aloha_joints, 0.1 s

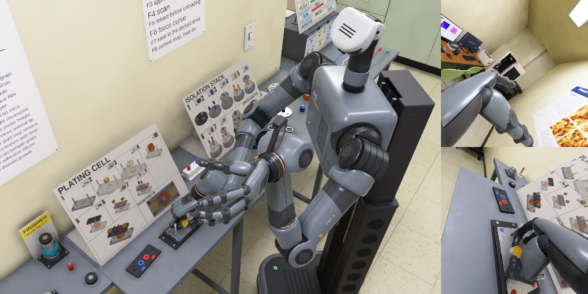R joints 38 18 -67 86 7 -67 70, 558 62 14, 0 1 -100, 99 16 1, 10, tips 17 28 107, 25 62 109, 6 45 64, -14 43 57. L joints 30 22 16 139 -19 -87 104, 493 416 599, 100 -3 2, -3 -100 -1, 96, tips 17 13 122, 29 -106 123, 6 -107 125, -18 -107 121. Torso joints 754. Base. Camera 505 948 1167, -6 -74 -67, -100 8 0
[0.523, 0.376, 0.275, 2.429, -0.327, -1.516, 1.817, 1.00, 0.017, 0.013, 0.122, 0.029, -0.106, 0.123, 0.006, -0.107, 0.125, -0.018, -0.107, 0.121, 0.661, 0.314, -1.177, 1.496, 0.121, -1.162, 1.214, 0.10, 0.017, 0.028, 0.107, 0.025, 0.062, 0.109, 0.006, 0.045, 0.064, -0.014, 0.043, 0.057, 0.754, 0.000, 0.000, 0.000]

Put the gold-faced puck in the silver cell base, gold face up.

[0.524, 0.376, 0.275, 2.428, -0.326, -1.516, 1.817, 1.00, 0.017, 0.013, 0.122, 0.029, -0.106, 0.124, 0.006, -0.107, 0.125, -0.018, -0.107, 0.121, 0.661, 0.317, -1.176, 1.500, 0.124, -1.166, 1.212, 0.00, 0.019, 0.032, 0.106, 0.025, 0.056, 0.106, 0.006, 0.045, 0.063, -0.013, 0.043, 0.057, 0.754, 0.000, 0.000, 0.000]
